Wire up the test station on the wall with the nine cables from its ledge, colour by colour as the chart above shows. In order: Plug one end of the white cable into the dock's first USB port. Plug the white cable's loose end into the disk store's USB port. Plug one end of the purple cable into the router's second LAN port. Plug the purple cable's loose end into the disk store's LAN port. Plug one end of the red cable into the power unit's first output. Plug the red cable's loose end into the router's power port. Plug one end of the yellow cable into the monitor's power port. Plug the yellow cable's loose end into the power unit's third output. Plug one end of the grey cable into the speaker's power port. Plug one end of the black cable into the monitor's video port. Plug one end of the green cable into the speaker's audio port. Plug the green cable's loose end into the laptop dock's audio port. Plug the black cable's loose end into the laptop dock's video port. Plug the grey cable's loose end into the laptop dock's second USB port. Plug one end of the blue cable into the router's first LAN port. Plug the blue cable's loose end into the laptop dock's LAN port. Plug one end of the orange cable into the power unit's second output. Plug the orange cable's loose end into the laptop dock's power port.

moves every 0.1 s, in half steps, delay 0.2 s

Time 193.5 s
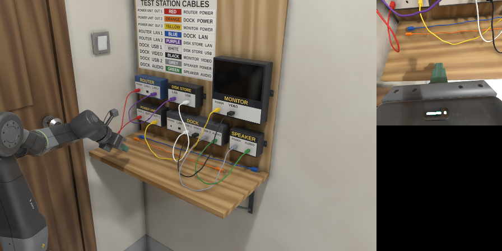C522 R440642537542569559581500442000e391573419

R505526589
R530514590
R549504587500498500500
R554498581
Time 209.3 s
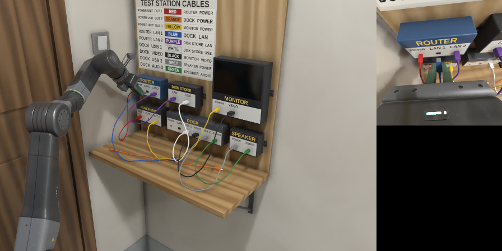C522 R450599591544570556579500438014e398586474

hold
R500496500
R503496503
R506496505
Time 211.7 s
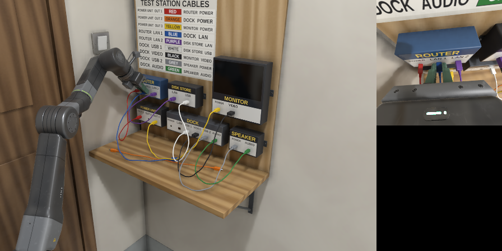C522 R455599596544571555578500438014e401591483

hold
R500496497
R495490490
R490484484
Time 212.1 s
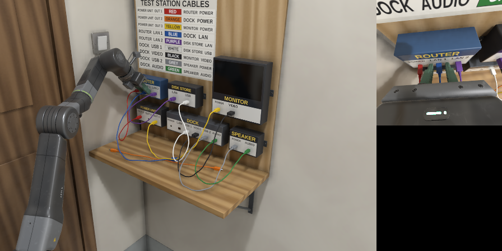C522 R455599596545570555578500438030e401591483

R479476469
R468472451500502500500
R458470432501508498500
R453480417500514500500
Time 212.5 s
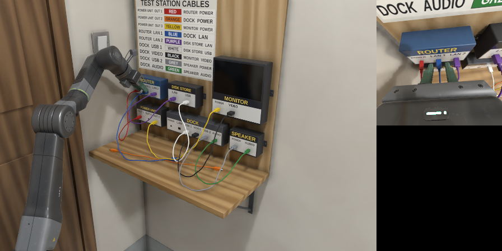C522 R450595590545570555578500437030e398587476

R451490410500520500500
R455498405500526500500
R462512403500528503500
R472524404500530503500
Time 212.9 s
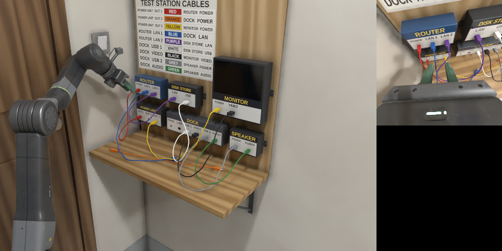C522 R441593575552569550570500429030e394580462

R482538408500530500500
R491550413500530500500
R508562427499530502500
R520574446499530502500
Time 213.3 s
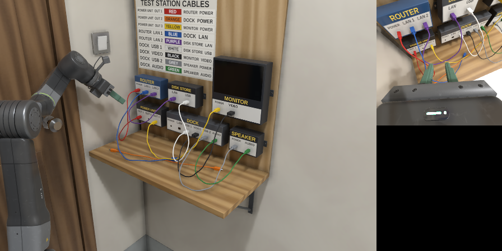C522 R435601552562569537550501414030e390574441

R530586462499530502500
R538592472499528502500
R542594479500528500500
R545592481500530500500
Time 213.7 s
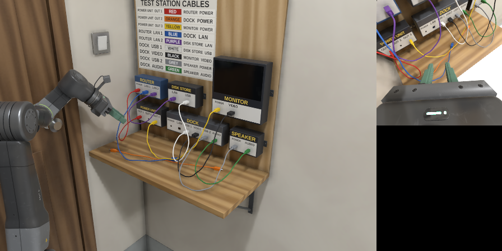C522 R440616544567570524533501406030e391574439

R547588485500530500500
R552582492500528500500
R551570496502522501500
R545556500502516501500
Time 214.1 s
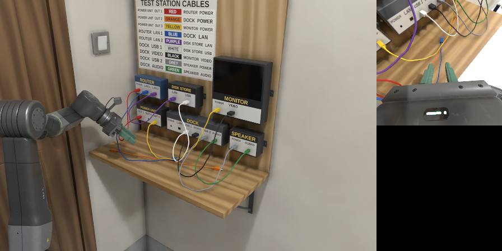C522 R452638540571570507509501400030e393576449

R531538501500512500500
R518524500
R508510499
hold
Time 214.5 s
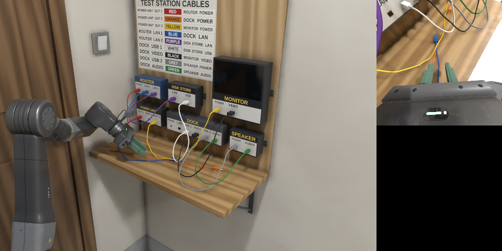C522 R459647541571570501500501400030e395578456

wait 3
R504502498500500500488
R510508498
R517514499499498502500
R521518500
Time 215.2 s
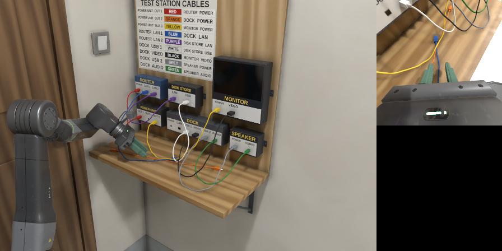C522 R460648541571570501500501400030e396578457

R520518501500498500500
R517518499500498500500
R513514498499498502500
R508510499
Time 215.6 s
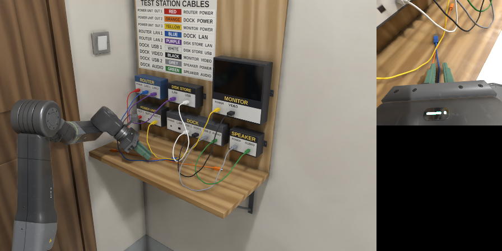C522 R464652541571570501501500400018e397579458

R506506500500498500500
R503504500
hold
R500500497
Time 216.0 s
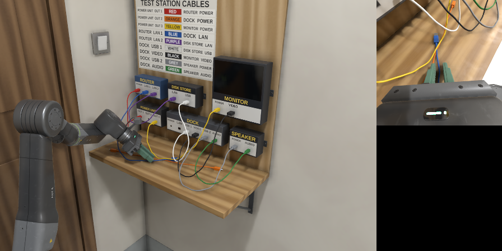C522 R466654541571571502502500400018e398579460

R500498497500500500482
hold
hold
hold
hold
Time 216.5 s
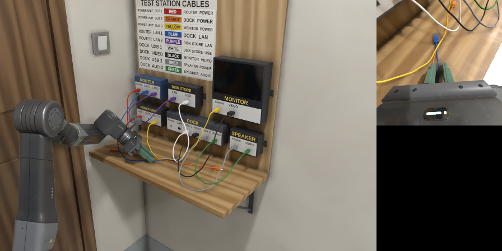C522 R466655541571571502503500400011e398579460

hold
hold
hold
R494494495500498500500
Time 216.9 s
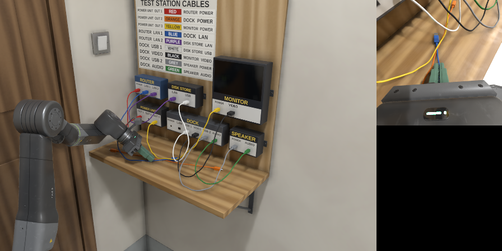C522 R466655541571571502503500400002e398579460

R487488491500494500500
R473480485500486500500
R462478477500478500500
R455482469502470501500
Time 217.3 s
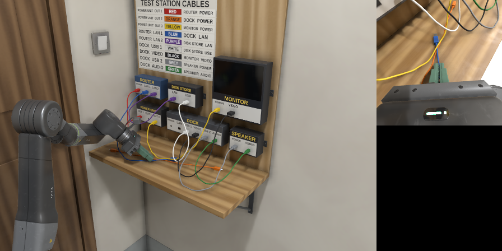C522 R464653540571571504506499400002e397578455

R454490465502466501500
R458500463500466500500
R465508461500470500500
R474516469500478500500
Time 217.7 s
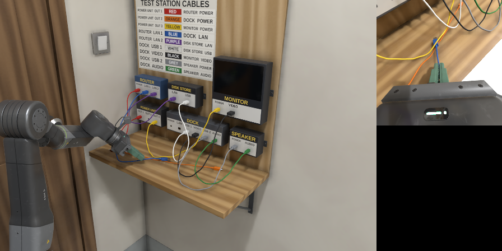C522 R454650534568571520528500404002e393574438

R483518477500488500500
R492516488500494500500
R497510495502498501519
hold
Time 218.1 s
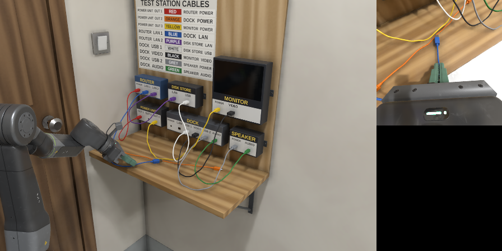C522 R449654528565570529542500409002e392573431

hold
hold
hold
R503492500
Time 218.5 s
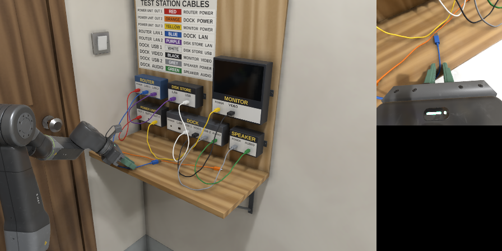C522 R449655527564571530542500409021e392573431

R504484501
R510476504
R519472509
R529478515
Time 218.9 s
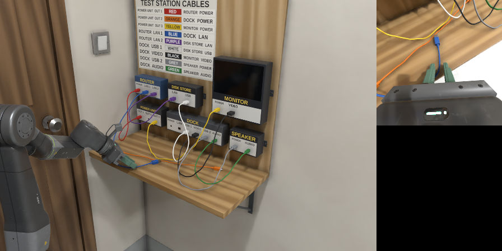C522 R450652528564571530542501409021e392573430

R538490520
R546496524
R547500522
R535500517
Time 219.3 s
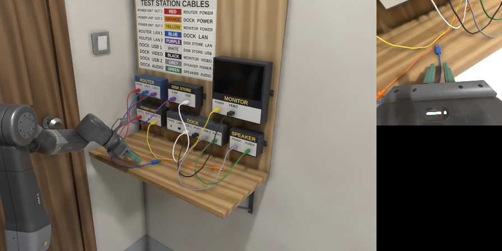C522 R457649531564571530542500409021e394573434

R524500513
R512498505
hold
hold
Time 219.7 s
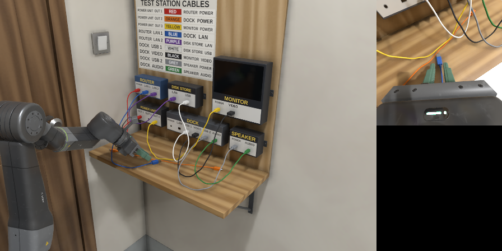C522 R464649535564571530542500409021e395574439

hold
R500500500
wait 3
R506504500500496500500
R510510501498492499500
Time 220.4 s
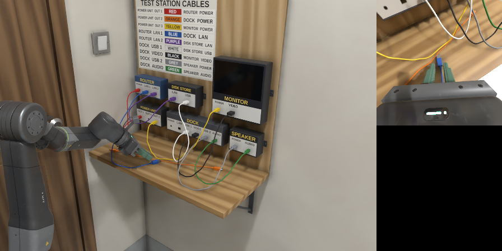C522 R464649535564571530542500409021e395574439

R513516503498488499500
R515518505500488500500
R515518505500492500500
R510514504500496500500
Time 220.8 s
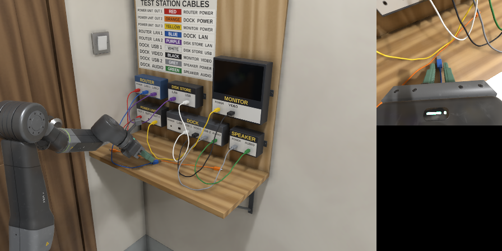C522 R466652536562570534548500412021e396574439

R506510502
R503506503
hold
hold
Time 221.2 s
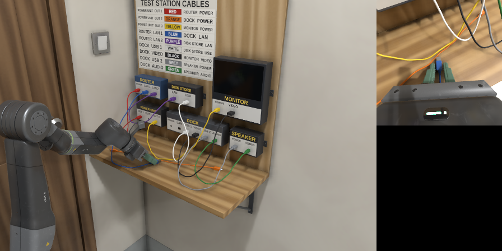C522 R468655537561571535550500413021e397574442

R501498498500500500479
hold
hold
R498500499
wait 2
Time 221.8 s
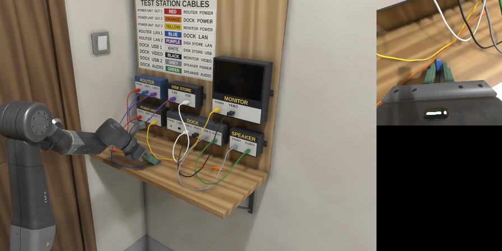C522 R468655537561571535550500413014e397574442

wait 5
R498500499
hold
hold
hold
R500490500
R500476503500496500500
R507456514500490500500
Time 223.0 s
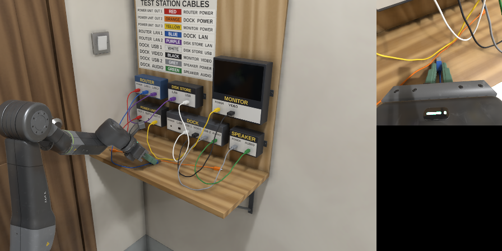C522 R468655537562571535550499413014e397574442

R518442529501482498500
R532434546501474498500
R544434557501468498500
R550442565501468498500
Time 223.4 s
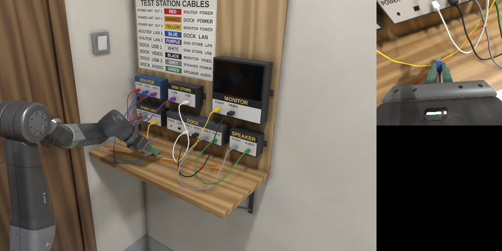C522 R472643543557570543561499421014e398574441

R552452569501470498500
R546468563501476498500
R539482553501484498500
R528492535
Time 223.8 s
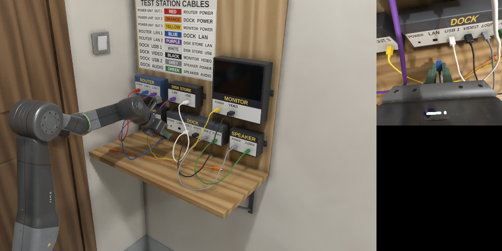C522 R481633556547570554575500434014e402576448

R515496519
R506496505
hold
hold
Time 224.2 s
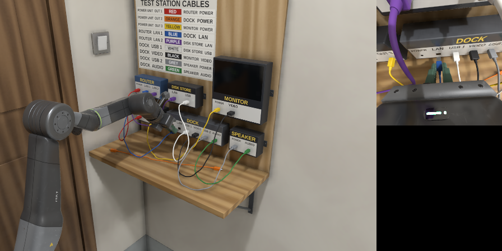C522 R487632563545569556578500438014e407579455

hold
hold
hold
R500498500
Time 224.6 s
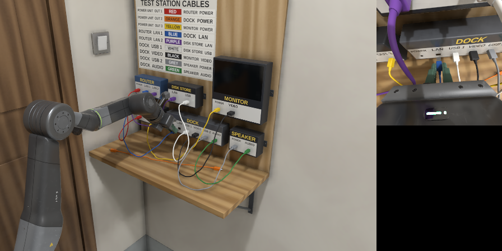C522 R487632563545569556578499438014e407579455

R503498503
R505498507
R506498508
R506498508
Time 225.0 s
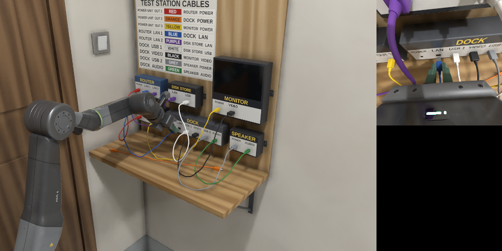C522 R487632563545569556578499438014e407579456

R508496507
R508496507
R508500509
R508500509502500501500
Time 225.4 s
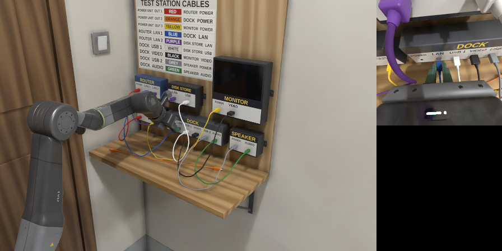C522 R489632565545570556579499438014e409580458

R508500509
R509500514
R512500516
R512500516
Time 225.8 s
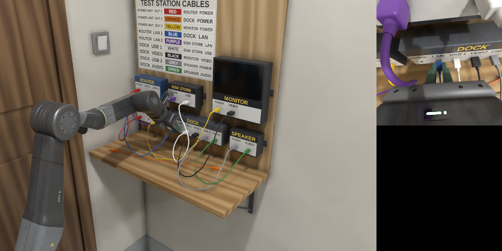C522 R490632566544570556579500438014e410581459

R512500516
R500500500501500498500
hold
hold
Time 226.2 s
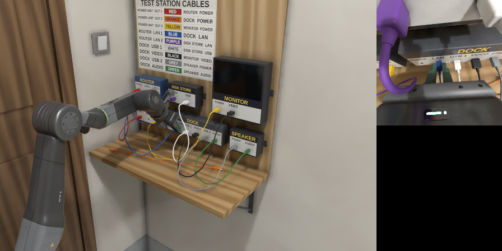C522 R490632567544571555578500438014e410581461

hold
R502500501
hold
R498498499
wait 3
R500498497500500500512
hold
hold
